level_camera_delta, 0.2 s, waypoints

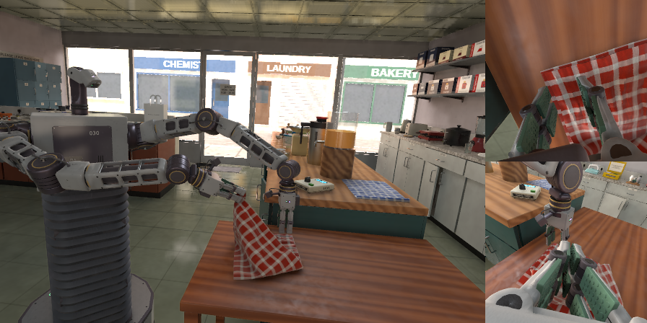R 1 326 975, 84 43 33, 31 13 -94, 3. L 193 487 1084, 1 100 0, -2 0 -100, 44. Camera 1295, 1 21 98, 100 -5 0

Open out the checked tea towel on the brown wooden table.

R500500500500499501497 L500501500
